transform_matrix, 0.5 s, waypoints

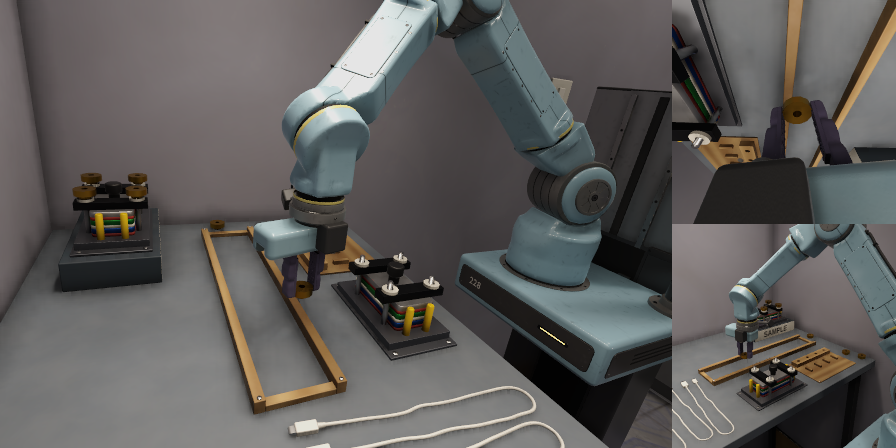R 589 43 68, 0 0 -100, 97 26 0, 27. Camera 769 461 318, -42 -84 -34, -91 41 11
matrix: -0.262 0.965 0.002 0.589 0.965 0.262 -0.003 0.043 -0.004 0.001 -1.000 0.068; gripper: 0.027

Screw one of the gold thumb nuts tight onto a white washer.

matrix: -0.955 0.296 -0.009 0.522 0.296 0.955 -0.001 0.010 0.008 -0.004 -1.000 0.109; gripper: 0.019
